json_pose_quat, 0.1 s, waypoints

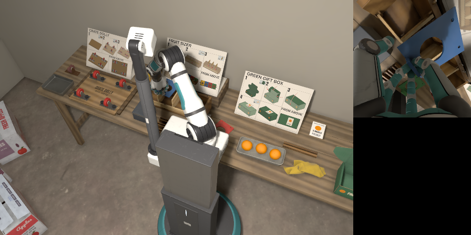R 436 443 178, 19 0 -98, -2 -100 0, 49, tips 0 -70 147, 11 -4 148, 10 10 148, -10 10 148, -8 -5 146. Base. Camera -729 -339 1653, 54 32 -78, 44 -90 -7
{"arm": {"position": [0.436, 0.443, 0.178], "rotation": [0.000, -0.996, 0.012, -0.094], "gripper": 0.049, "thumb": [0.000, -0.070, 0.147], "index": [0.011, -0.004, 0.148], "middle": [0.010, 0.010, 0.148], "ring": [-0.010, 0.010, 0.148], "little": [-0.008, -0.005, 0.146]}, "base": [0.000, 0.000, 0.000]}

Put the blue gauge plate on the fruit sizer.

{"arm": {"position": [0.440, 0.441, 0.168], "rotation": [-0.003, -0.996, -0.022, -0.088], "gripper": 0.035, "index": [0.000, 0.000, 0.141], "middle": [0.003, 0.005, 0.144], "ring": [-0.002, 0.005, 0.144], "little": [0.005, -0.001, 0.138]}}
